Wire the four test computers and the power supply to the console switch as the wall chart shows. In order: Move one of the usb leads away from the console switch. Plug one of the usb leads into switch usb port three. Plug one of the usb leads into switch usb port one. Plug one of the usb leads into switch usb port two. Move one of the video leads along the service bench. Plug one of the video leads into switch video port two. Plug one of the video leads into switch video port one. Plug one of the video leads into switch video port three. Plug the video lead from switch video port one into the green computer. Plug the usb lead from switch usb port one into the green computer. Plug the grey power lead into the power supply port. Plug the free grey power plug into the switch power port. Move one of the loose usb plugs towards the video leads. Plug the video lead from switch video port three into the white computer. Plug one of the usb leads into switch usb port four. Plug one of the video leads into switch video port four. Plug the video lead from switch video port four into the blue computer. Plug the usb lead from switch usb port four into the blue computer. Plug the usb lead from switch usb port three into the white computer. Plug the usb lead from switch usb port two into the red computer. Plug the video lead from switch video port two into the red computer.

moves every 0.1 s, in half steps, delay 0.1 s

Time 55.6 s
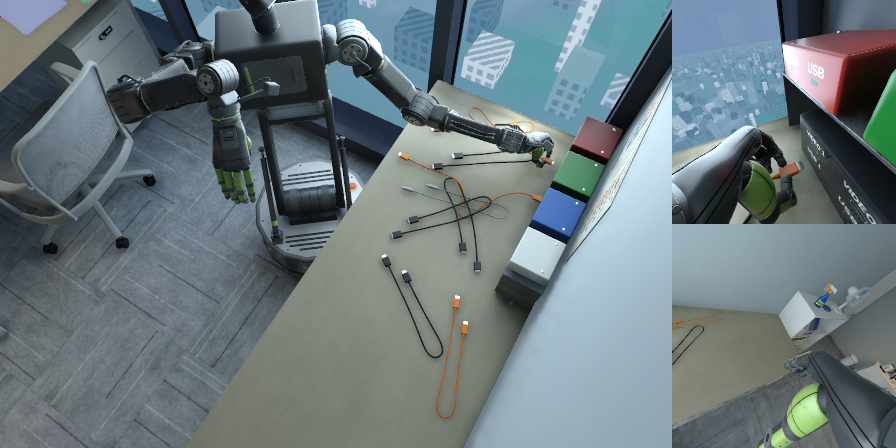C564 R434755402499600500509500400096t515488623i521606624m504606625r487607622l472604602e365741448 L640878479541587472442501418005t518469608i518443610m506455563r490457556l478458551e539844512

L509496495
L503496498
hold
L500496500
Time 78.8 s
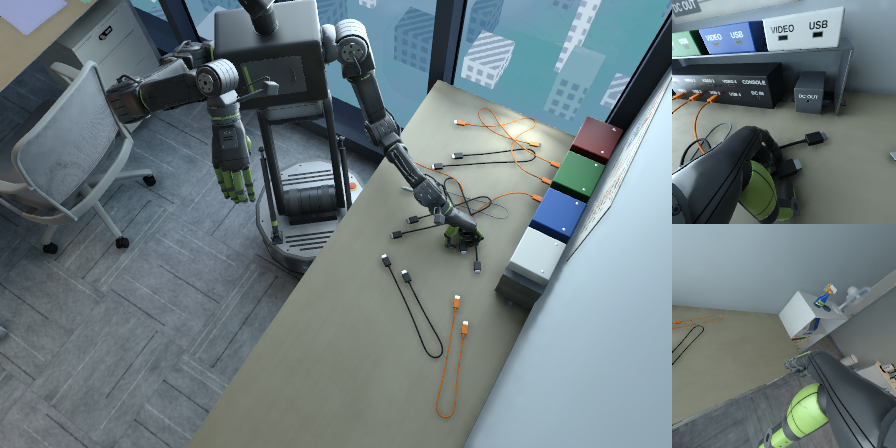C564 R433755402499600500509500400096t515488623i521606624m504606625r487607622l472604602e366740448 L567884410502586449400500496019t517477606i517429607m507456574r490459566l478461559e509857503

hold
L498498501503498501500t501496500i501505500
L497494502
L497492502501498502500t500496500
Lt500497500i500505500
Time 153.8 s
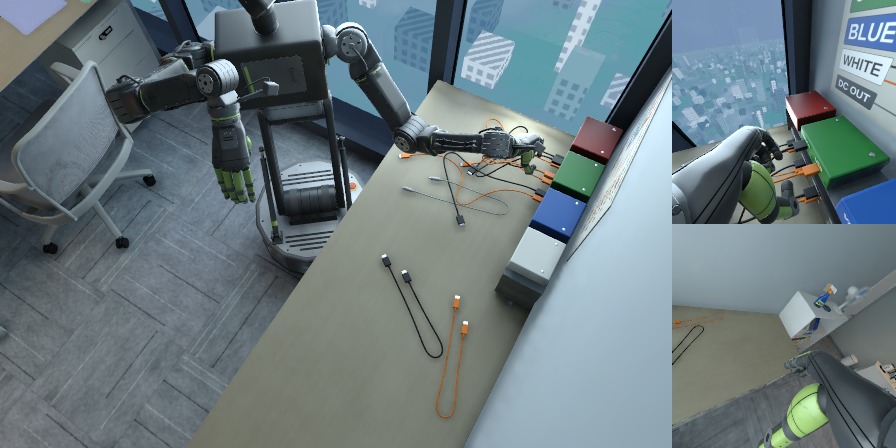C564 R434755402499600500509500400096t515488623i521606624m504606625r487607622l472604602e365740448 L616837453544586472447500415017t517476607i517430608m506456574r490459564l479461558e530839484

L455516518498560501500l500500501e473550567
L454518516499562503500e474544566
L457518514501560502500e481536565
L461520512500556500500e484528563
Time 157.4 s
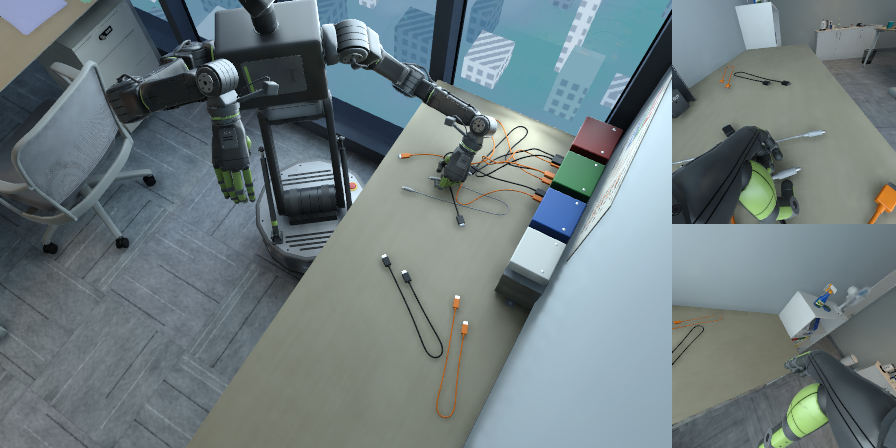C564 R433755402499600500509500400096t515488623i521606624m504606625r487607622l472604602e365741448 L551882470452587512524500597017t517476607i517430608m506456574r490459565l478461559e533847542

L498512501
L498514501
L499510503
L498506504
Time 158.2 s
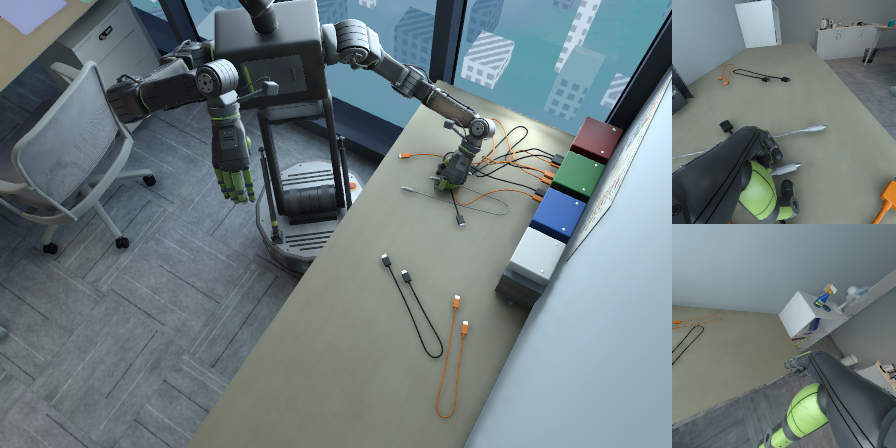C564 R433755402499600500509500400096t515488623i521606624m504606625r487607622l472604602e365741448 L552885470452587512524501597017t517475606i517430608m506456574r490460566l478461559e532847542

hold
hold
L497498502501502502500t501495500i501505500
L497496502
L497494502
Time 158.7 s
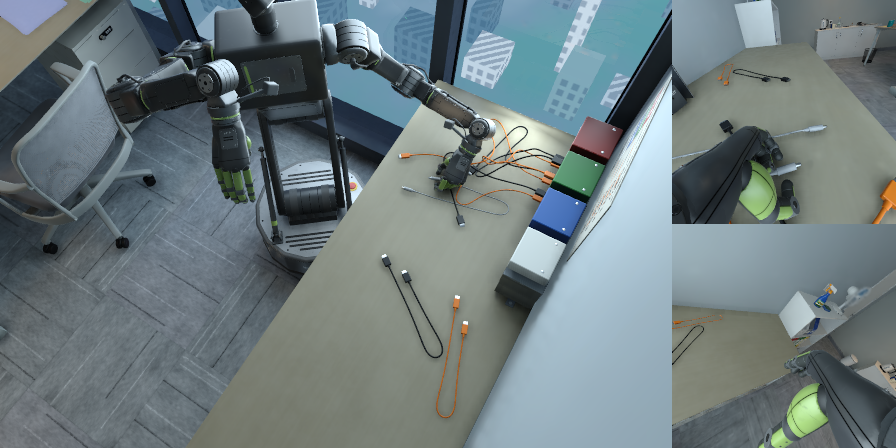C564 R434755402499600500509500400096t515488623i521606624m504606625r487607622l472604602e366741447 L552885470452587512525500597016t517475606i517431608m506456574r490460566l478461559e533847542

Lt500498500i500505500
Li500505500
Lt500499500
Lt500497500i501505500
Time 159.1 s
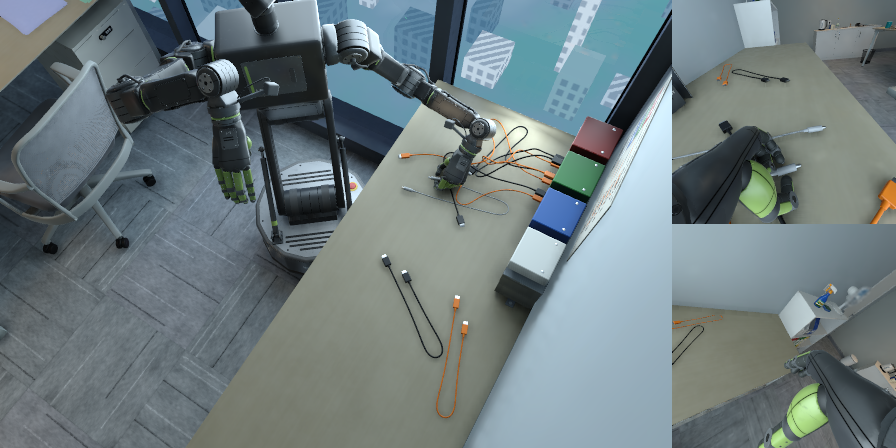C564 R434755402499600500509500400096t515488623i521606624m504606625r487607622l472604602e365741448 L551885470452587512525500597008t518470607i518438608m506456574r490460566l478461559e533847542

Lt500496500i501505500
Lt500496500i501505500
Lt500496500i500505500
Lt500497500i500505500
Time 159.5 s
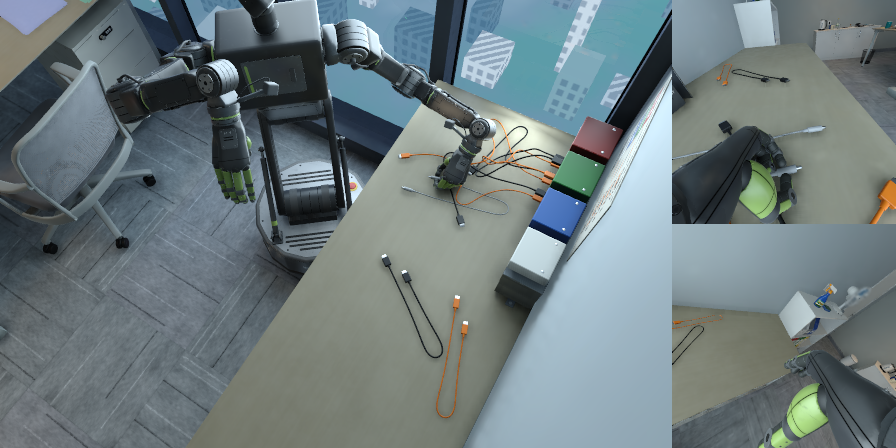C564 R434755402499600500509500400096t515488623i521606624m504606625r487607622l472604602e365741448 L551885470451587513525500597002t518467607i519443608m506456574r490460566l478461559e533847542

Lt500500499i500501499
Lt500497498i501504498m500500499r500499499l501500499
Lt500494496i501507496m500500497r500500497l501500497
hold
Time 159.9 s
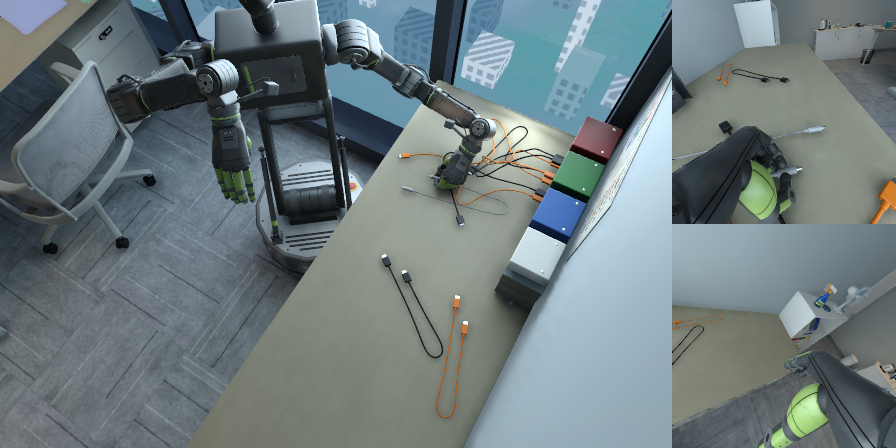C564 R434755402499600500509500400096t515488623i521606624m504606625r487607622l472604602e365741448 L551885470452587513525500597001t517466606i519445608m506456574r490460566l479461559e533847542

Lt500495498i501505497m500500497r500500497
Lt500497499i501504498m500500497r500500497l501500497
Lm500500497
Lm500500497r500499497l500499498
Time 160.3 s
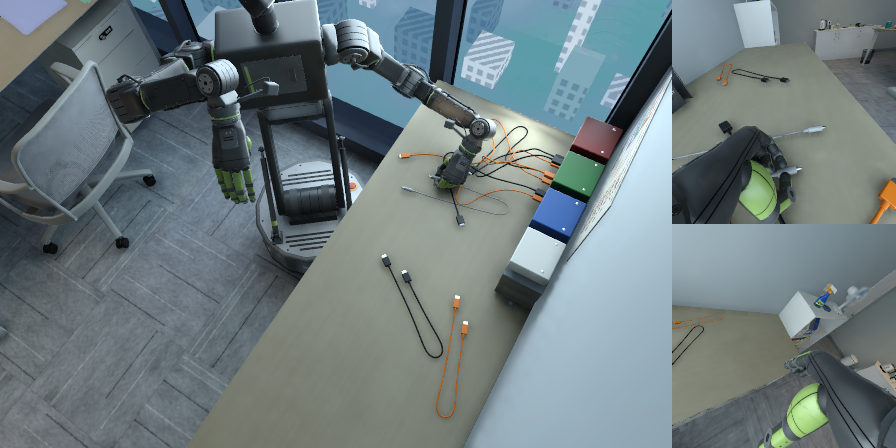C564 R434755402499600500509500400096t515488623i521606624m504606625r487607622l472604602e365741448 L551885470452587513525500597000t517466606i519445608m506456570r490460562l479461556e533847542

Lm500500497
hold
hold
L498482501t501496498r500499500l500499500
L498462501t501495498i501505497m500499499r500499499l500499499
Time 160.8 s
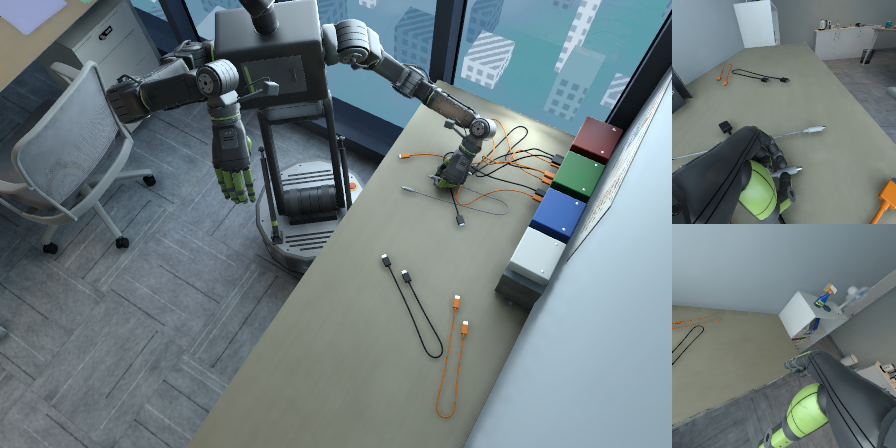C564 R434755402499600500509500400096t515488623i521606624m504606625r487607622l472604602e365741448 L551885470451587513525500597000t517466607i519445608m506456566r490459560l479460554e533847542

L500434500i501506497m500499498r500499498l500499498
L498420501r500499497
L498432501m500500498l500499498e526478508
L498454501t500493497i501506496m500500498e527474514
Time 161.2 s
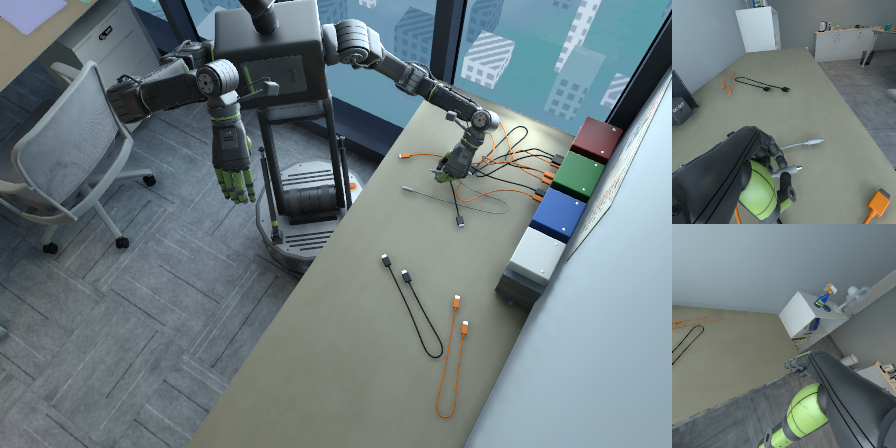C564 R434755402499600500509500400096t515488623i521606624m504606625r487607622l472604602e365741448 L552873470452587512525500597001t518466607i519445609m506455565r490458558l478459552e535845543

L498476501501500502500t500495497r499499499e518482508
hold
hold
Li501505497
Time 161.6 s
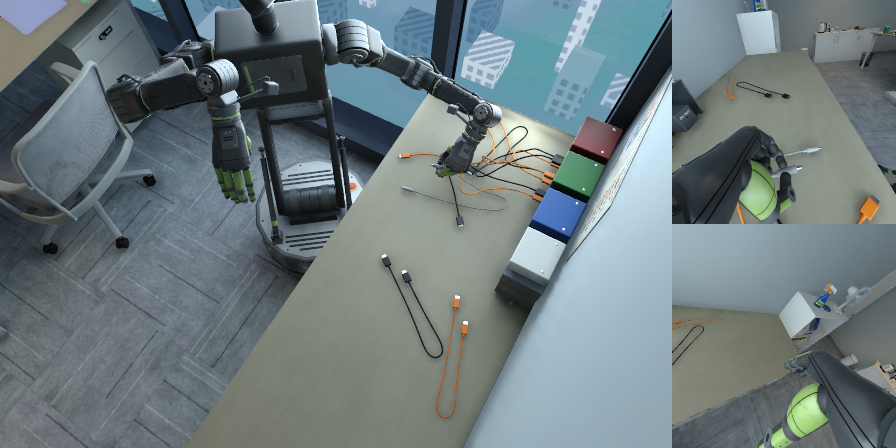C564 R434755402499600500509500400096t515488623i521606624m504606625r487607622l472604602e365741447 L552867471451586513525500597001t518466607i519445609m506455563r490457556l478458551e539841545

hold
hold
B505496500
B514490500
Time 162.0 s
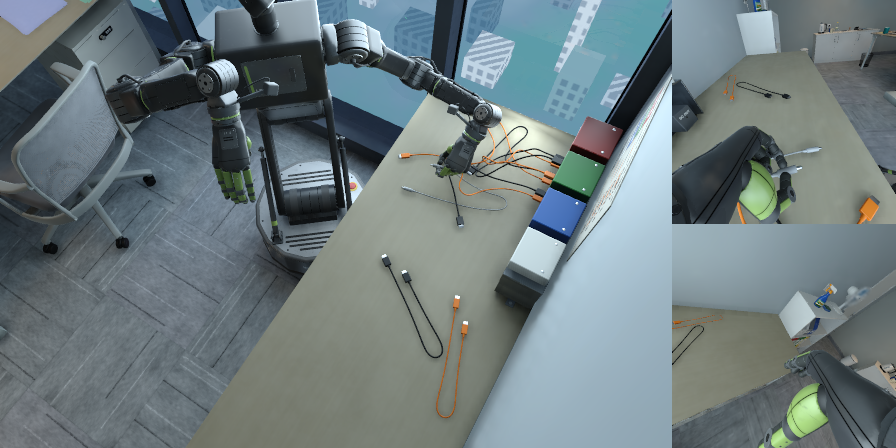C564 R434755402499600500509500400096t515488623i521606624m504606625r487607622l472604602e365741448 L551867470451586513525500597000t518466606i519445609m506455563r489457556l478458551e539841545

B524483500
B534476500
B542470501
B547466501
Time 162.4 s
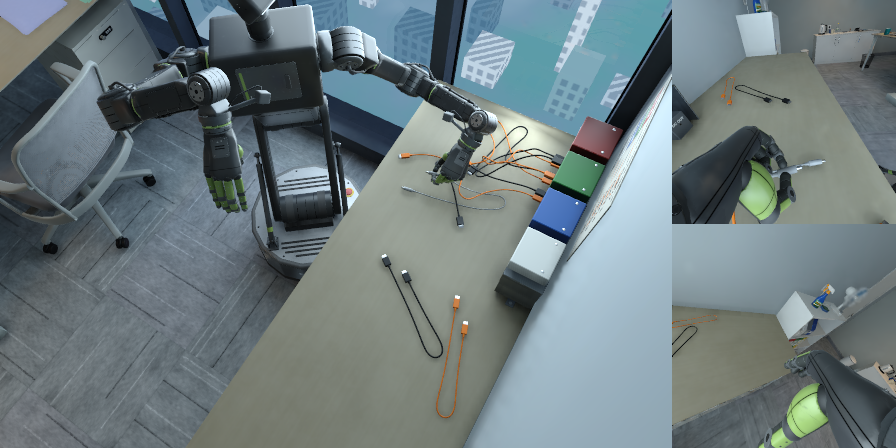C564 R428754394499600500510500400096t515488623i521606624m504606625r487607622l472604602e359741438 L546867462451586513525500597000t518466606i519445609m506455563r489457556l478458551e533842535

L499498498 B550463501
B552461500
B552462500
B550464501
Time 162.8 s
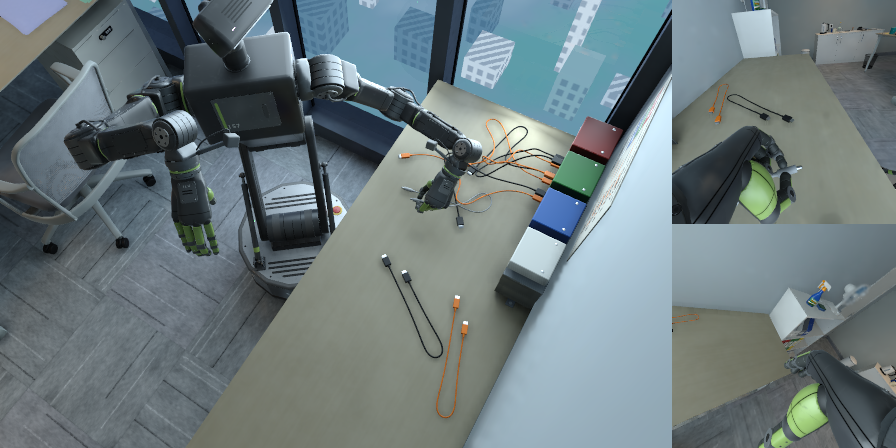C564 R414755369499600500510501400096t515488623i521606624m504606625r487607622l472604602e346741415 L532867438451586513525500597000t518466606i519445609m506455563r489457556l478458551e519842512

B545468501
B539472500
B532477500
B523484501
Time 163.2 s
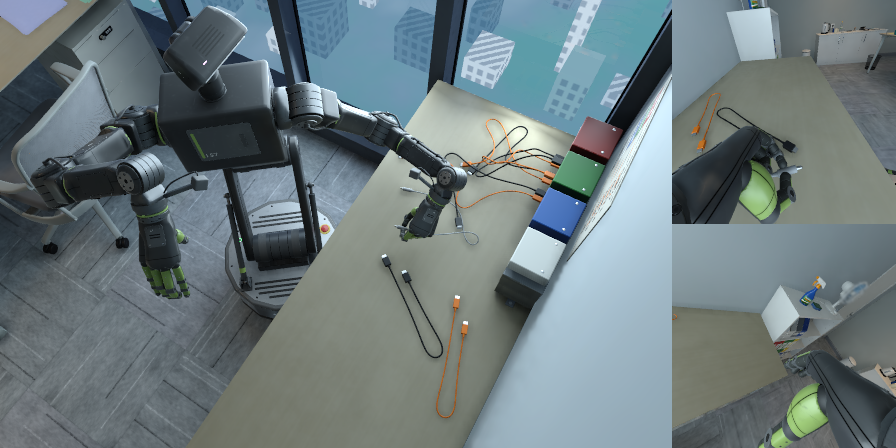C564 R402755348499600501510501400096t515488623i521606624m504606625r487607622l472604602e334740394 L520867417451586513525499597000t518466606i519445609m506455563r489457556l478458551e507841491

B512491500
hold
hold
hold
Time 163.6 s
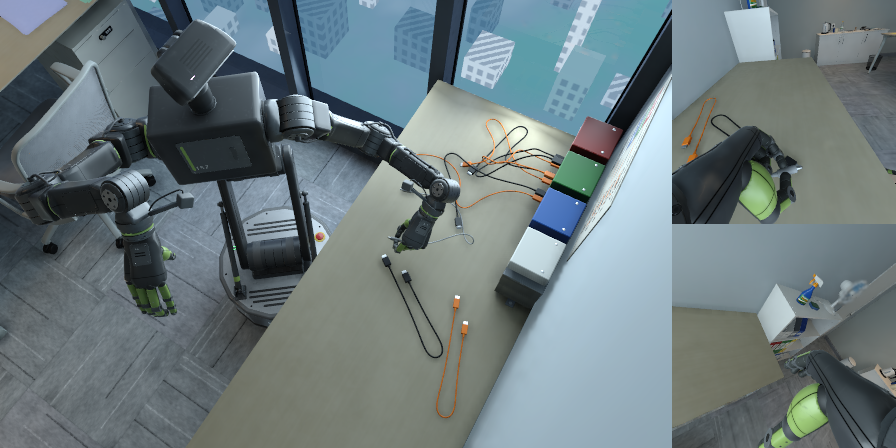C564 R398755341500600501510501400096t515488623i521606624m504606625r487607622l472604602e330740387 L516867410451586513525499597000t518466606i519445609m506455563r489457556l478458551e503841485

hold
hold
hold
hold
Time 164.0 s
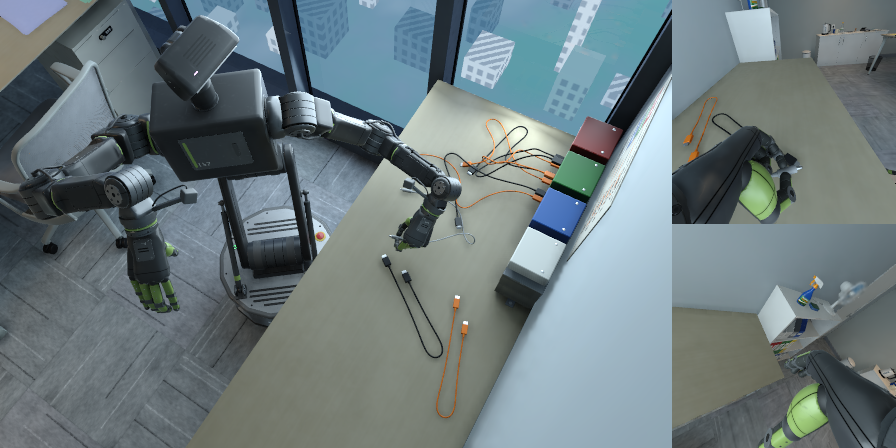C564 R399755342499600500510500400096t515488623i521606624m504606625r487607622l472604602e330741387 L517867411451586513525500597000t518466606i519445609m506455563r489457556l478458551e503841485

hold
hold
hold
hold
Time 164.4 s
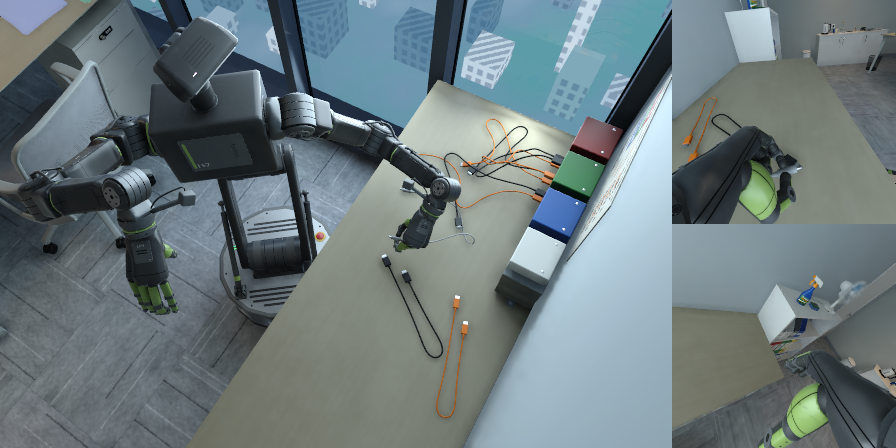C564 R399755342499600500510500400096t515488623i521606624m504606625r487607622l472604602e330741387 L516867410451586513525500597000t518466606i519445609m506455563r489457556l478458551e503841485

L500494500500492496500
L504490500498480492500
L511486503499464487500
L516482504499450482500
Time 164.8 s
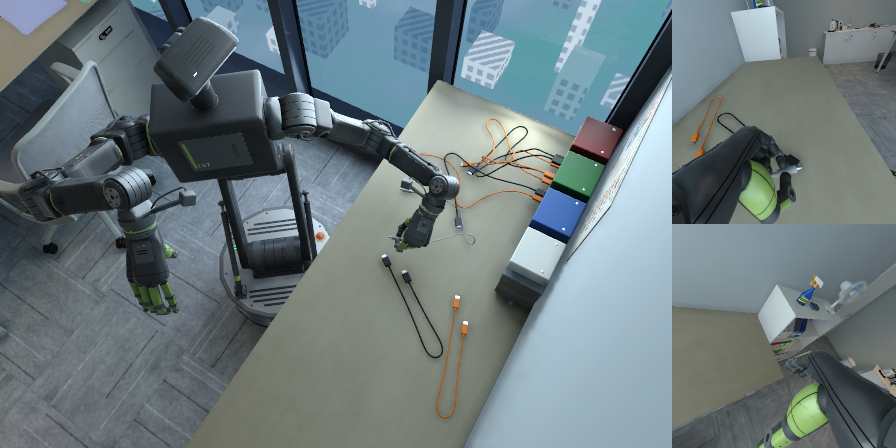C564 R399755341499600500510500400096t515488623i521606624m504606625r487607622l472604602e330741387 L517866410453588509518500598000t518466606i519445609m506455563r489457556l478458551e502842486

L518478503501442478500t500494497i501506496
R497498502 L519478501503438477500t500493497i501507496
L519478501506440478500t500492496i501508495e460518514
L518480499507444480500t501491495i502509494
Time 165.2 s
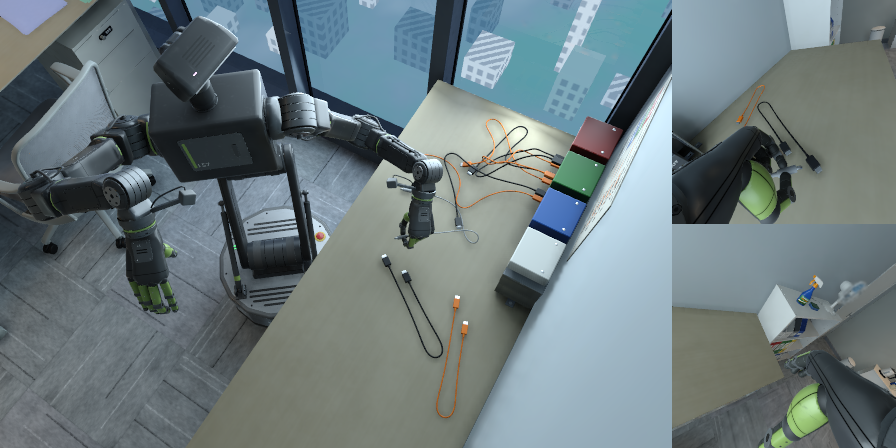C564 R399755342499600500510500400096t515488623i521606624m504606625r487607622l472604602e330741387 L522863410466594492477499597000t518466606i519445609m506455563r489457556l478458551e493845494

L515482498508446482500t501490495i502510494
L514484501510450485500t501489494i502511493
L514484501511452487500
L516484500511452487500
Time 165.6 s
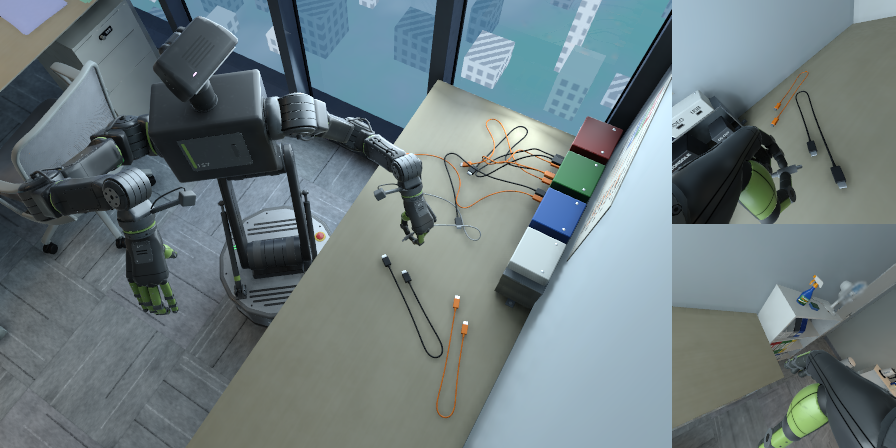C564 R399755342499600500510500400096t515488623i521606624m504606625r487607622l472604602e330741387 L526859409482598487440500580000t518466606i519445609m506455563r489457556l478458551e488848493

L518484499512448488500
L520484498513446490500
L524486497512442493500
L530490499510438494500
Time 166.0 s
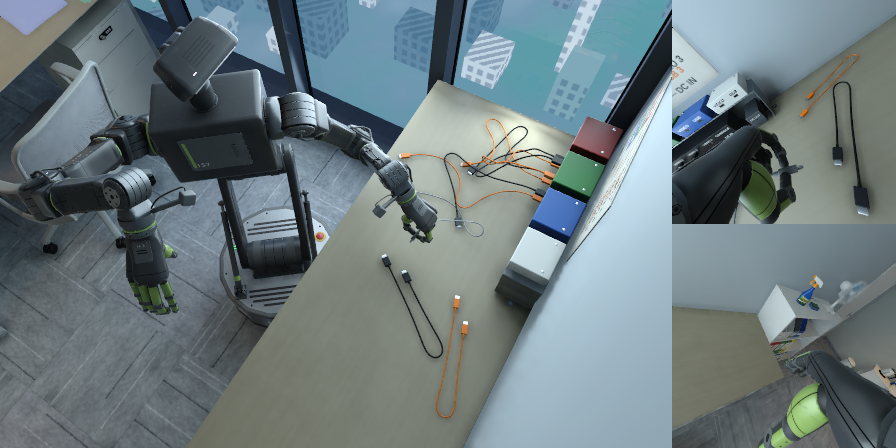C564 R399755342499600500510500400096t515488623i521606624m504606625r487607622l472604602e330741387 L531857409494599491414500551000t518466606i521445609m506455563r489457556l478458551e489850486

L534494499507434496500
L537498497503434498500
L542504496497434499500
L547510498492434498500
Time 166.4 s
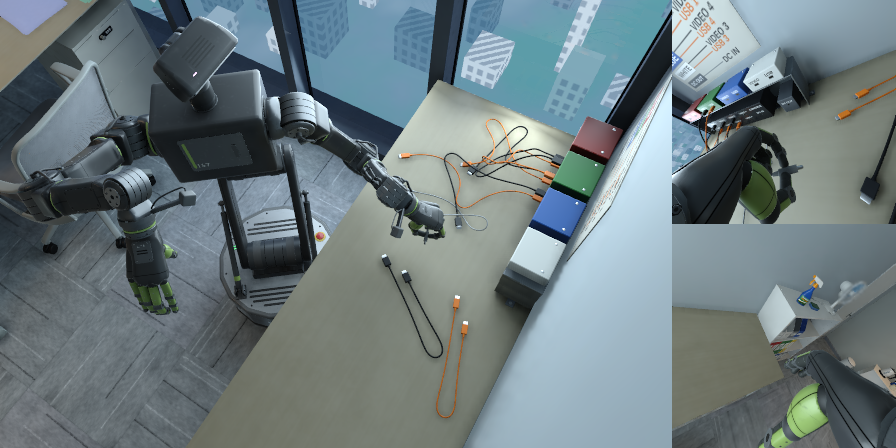C564 R399755342499600500510500400096t515488623i521606624m504606625r487607622l472604602e330741387 L539856408500600494400500505000t518466606i521445609m506455563r489457556l478458551e493851472

L552518497485436495500
L557526494481438491500
L561534494475442485500e484508465
L566538494472444480500e483508471
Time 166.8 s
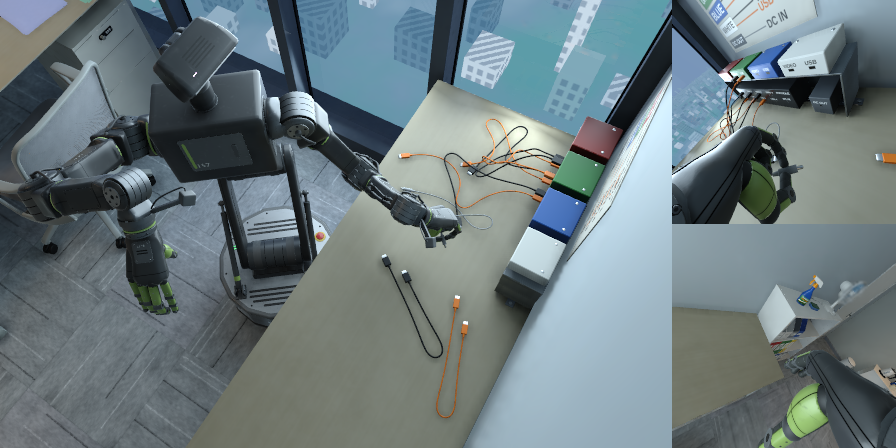C564 R399755342499600500510500400096t515488623i521606624m504606625r487607622l472604602e330740387 L551860406507599484409500458000t518466606i521445609m506455563r489457556l478458551e491853460

L569542492471446475500e483504463
L569542487476450475500e491498457
L564540483482460478500
L556532481487470482500t502489494i500512492
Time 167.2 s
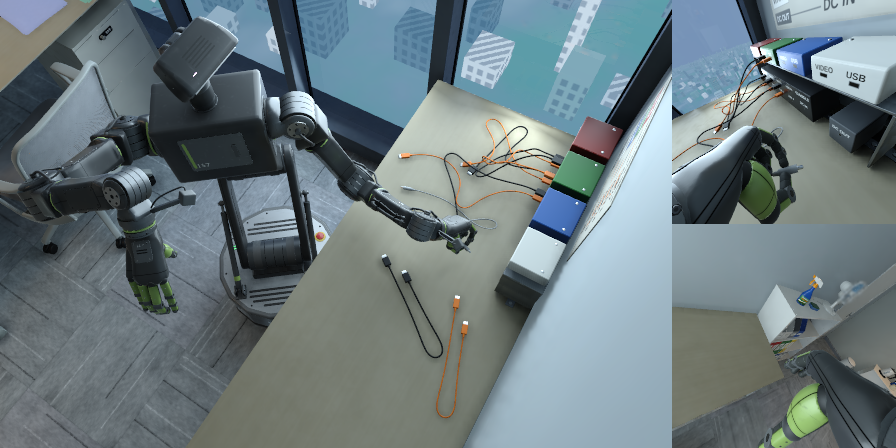C564 R399755342499600500510500400096t515488623i521606624m504606625r487607622l472604602e330740387 L567868403530591473434500425000t518466606i521445609m506455563r489457556l478458551e489853452

L539520487493484488500
L521510492497494495500
L508502498t502490495i502509494
L502498499t501494497i501506496r500499499
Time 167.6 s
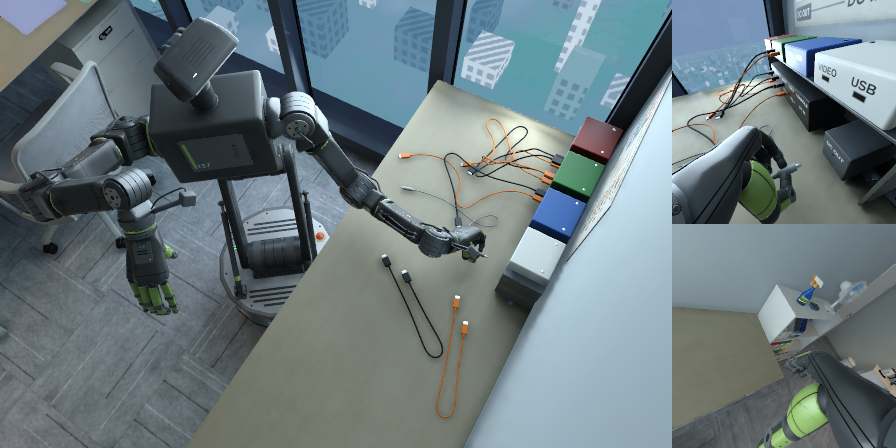C564 R399755341499600500510500400096t515488623i521606624m504606625r487607622l472604602e330741387 L577874400542587473445500416000t518466606i519445609m506455563r489457556l478458551e490851446

L500498500t501495498i501505497
hold
hold
hold
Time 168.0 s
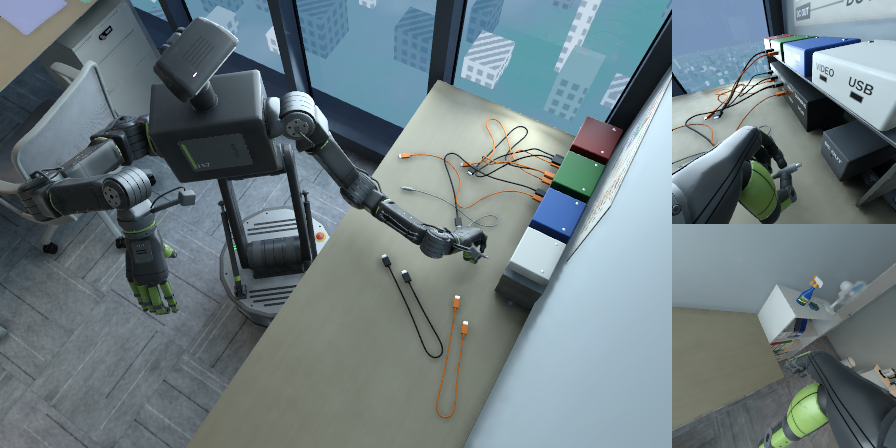C564 R399755342499600500510500400096t515488623i521606624m504606625r487607622l472604602e330740387 L578874399542587473445500416000t519466606i519445609m506455563r490456556l478458551e491851445

hold
L513502495502500503500t500494497i501506496
L527506487504502507500
L535506481504504507500
